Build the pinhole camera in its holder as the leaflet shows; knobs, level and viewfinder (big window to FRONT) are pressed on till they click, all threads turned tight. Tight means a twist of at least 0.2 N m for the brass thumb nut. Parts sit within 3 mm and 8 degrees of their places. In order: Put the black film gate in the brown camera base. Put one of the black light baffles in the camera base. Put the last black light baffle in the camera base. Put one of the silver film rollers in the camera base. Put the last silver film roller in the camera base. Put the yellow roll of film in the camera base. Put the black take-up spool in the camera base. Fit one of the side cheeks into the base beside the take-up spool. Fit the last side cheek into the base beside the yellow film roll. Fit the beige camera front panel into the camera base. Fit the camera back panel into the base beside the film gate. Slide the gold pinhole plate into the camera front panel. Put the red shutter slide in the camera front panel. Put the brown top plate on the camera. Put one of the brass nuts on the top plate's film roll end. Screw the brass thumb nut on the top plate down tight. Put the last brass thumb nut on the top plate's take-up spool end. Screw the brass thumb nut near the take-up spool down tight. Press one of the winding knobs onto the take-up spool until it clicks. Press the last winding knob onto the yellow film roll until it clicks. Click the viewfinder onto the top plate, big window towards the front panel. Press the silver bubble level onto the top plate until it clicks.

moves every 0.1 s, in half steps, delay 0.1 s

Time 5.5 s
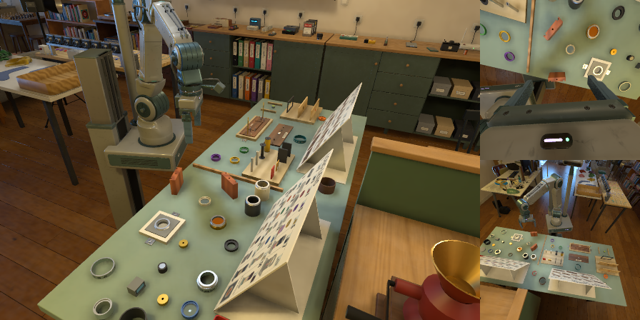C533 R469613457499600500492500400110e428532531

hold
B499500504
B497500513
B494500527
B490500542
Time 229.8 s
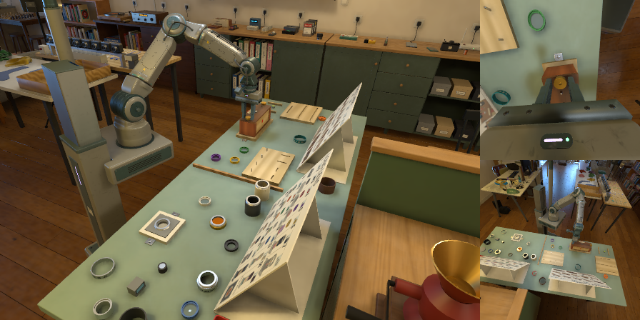C533 R515648562499600499408499540031e437557587

R500498500500380500500
R500500500500380500500
R500498500500380500500
R500498500500380500500e501486468
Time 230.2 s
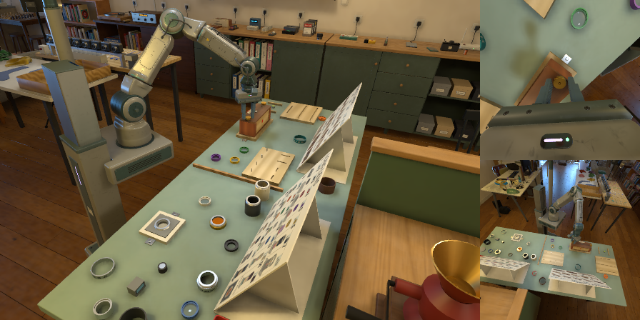C533 R514648562499600499409499458031e437552578

R500500500498380501500
R500500500498380501500
R500500500501382502500
R500500500501382502500
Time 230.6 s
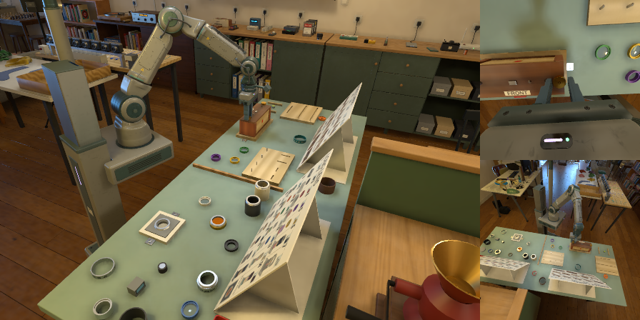C533 R515648562500600499472499404031e437549571

R500500500500380500500
R500498500500380500500
R500500500500380500500
R500500500500380500500
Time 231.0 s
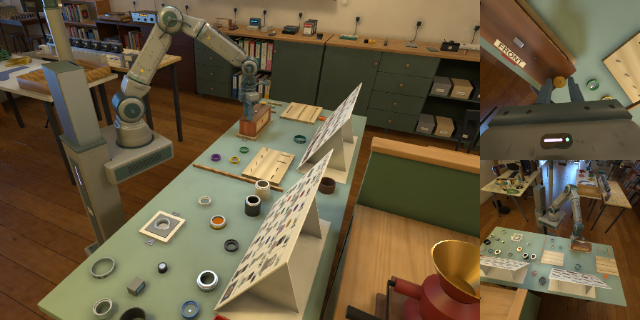C533 R514647561500600499554499416031e438547563

R500500500500380500500
R500500500500380500500
R500500500500380500500
R500500500500380500500e504498480
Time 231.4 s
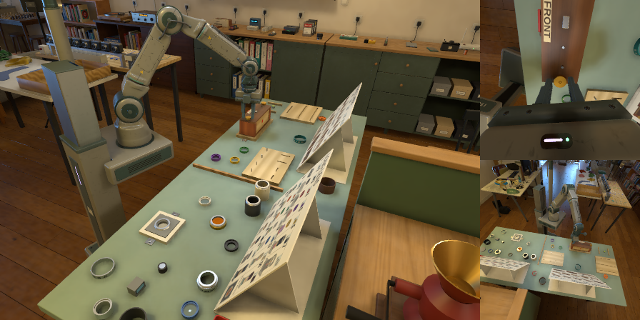C533 R515648562500600499599500486031e439546557

R498500501500382500500
R499502503500382500500
R499502498500388500500
R499500498500428500500
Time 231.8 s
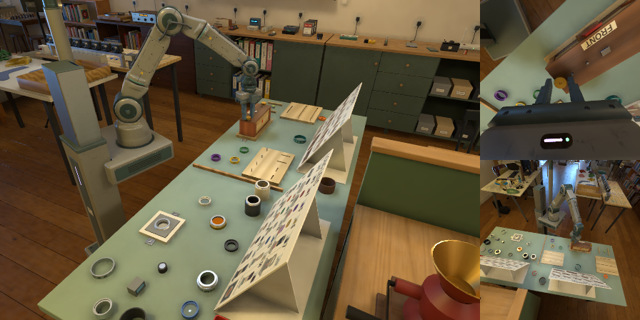C533 R515648562500600499576501565031e439545552

R500500500500472500469
hold
hold
R499500498500500500500
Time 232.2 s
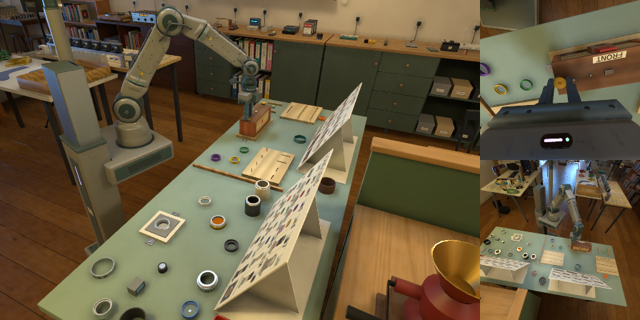C533 R515648562500600499551501586023e440545550

R499500498500508500500
R499500498500548500500
R499500498500592500500
R499502498500616500500
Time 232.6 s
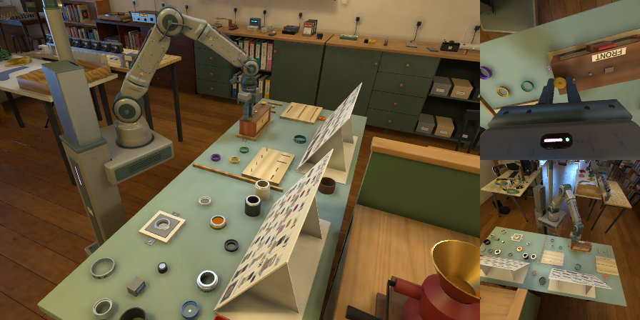C533 R515648562500600499561501579023e440545551

R499502498500622500500
R499502498500624500500
R499502498500624500500
R499502498500622500500
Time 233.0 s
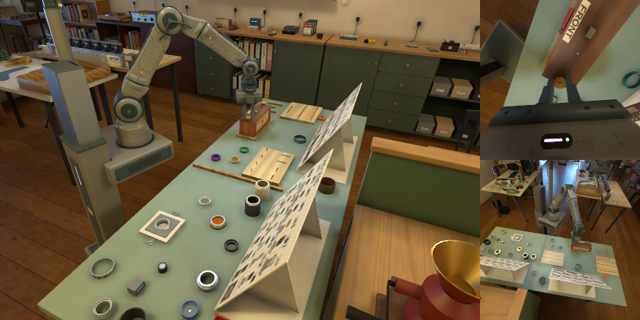C533 R515648562500600499600500507023e439546556

R499502496500622500500e497506535
R499502496500622500500
R499502496500622500500
R499502496500622500500
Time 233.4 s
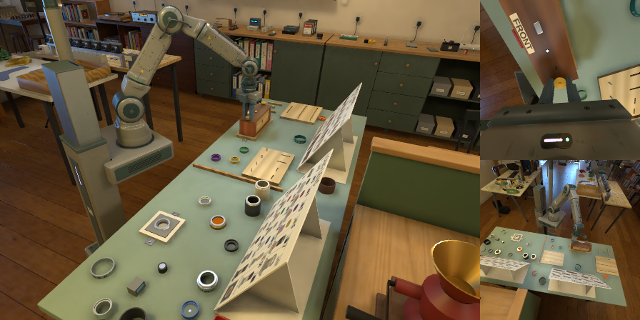C533 R515648562500600500570500429023e438547562

R499502496500622500500
R499502496500622500500
R499502498500622500500
R499502498500622500500e498516543
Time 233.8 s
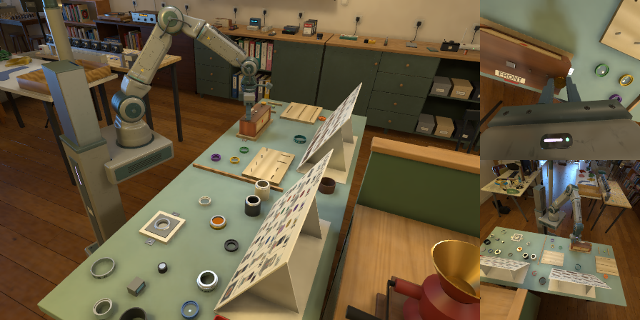C533 R515648562500600499491499400023e437548568

R499502498500622500500
R499502498500622500500
R499502498500622500500
R499502498500622500500
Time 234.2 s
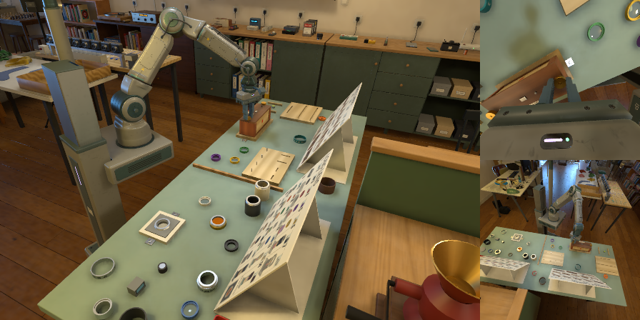C533 R515648562500600499419499442023e437551577

R499502498500622500500e499528547
R499502498500622500500
R499502498498620501500
R499502498497620499500
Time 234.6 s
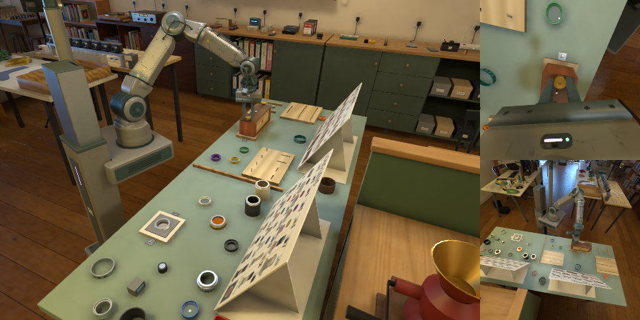C533 R515648562499600500403499525023e437556585

R499502498499614498500
R501502497499574498500
R501502497498530501500
hold
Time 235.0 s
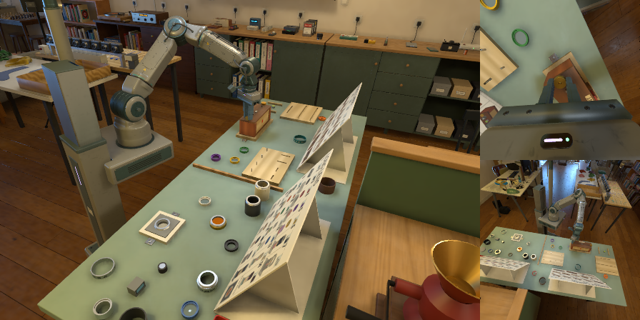C533 R515648562500600500444500583023e437562592

hold
R499502498500498500510
R499502498500498500508
hold
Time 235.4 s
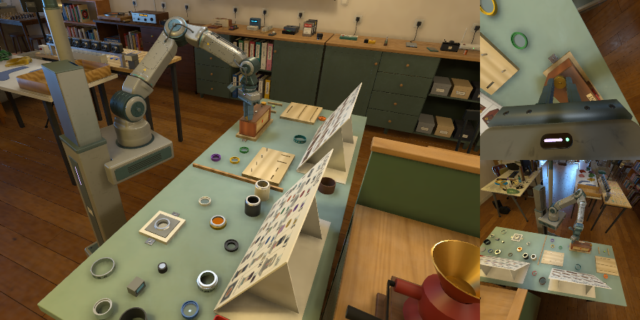C533 R514648562499600500447500585027e437562593

hold
R500500500499492498500
R502496499500454500500
R500494500500410500500e497478473
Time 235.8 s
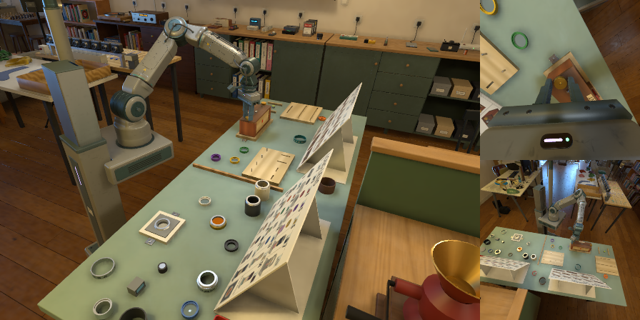C533 R514648561500600499445500583031e437562592

R500494500500386500500
R498498501498382501500
R500500500498382501500
R501500497501382502500
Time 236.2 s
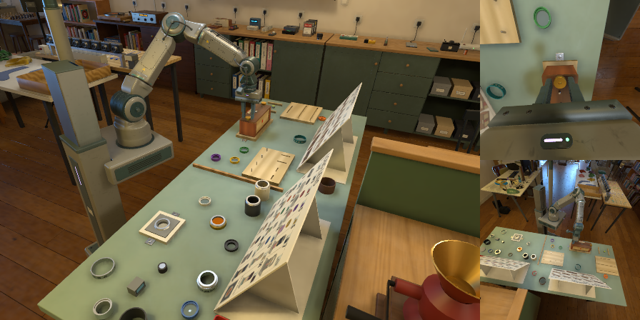C533 R514647562500600499404500526031e436556586

R500500500501382502500
R500498500500382500500
R498500501500382500500
R500500500501382502500
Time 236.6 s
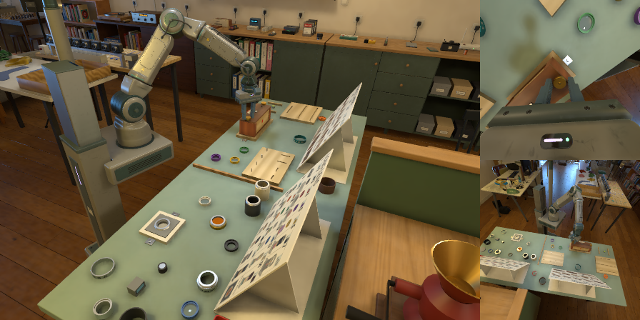C533 R515648562500600499416499445031e437551577

R500500500501382502500e504488469
R500500500500382500500
R498500501500382500500
R500500500500382500500
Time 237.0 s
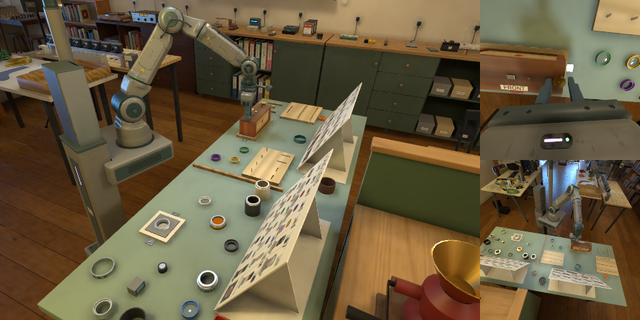C533 R515648562499600499486499401031e437548569

R502498499500382500500
R500498500500382500500
R500500500500382500500
R500500500500382500500
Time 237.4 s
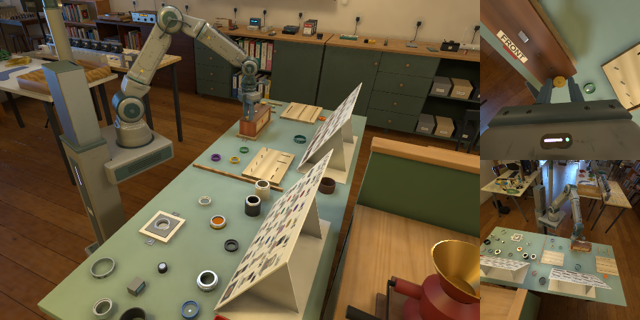C533 R515647561500600499565500424031e438547562

R500500500500382500500
R498500501500382500500
R500500500500382500500e504498480
R500500500500382500500
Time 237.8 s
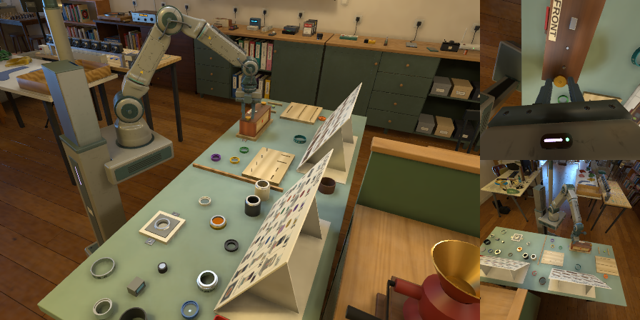C533 R515647562500600499600500498031e439545556

R500500500500382500500
R500500500500382500500
R500502500500382500500
R500504500500390500500
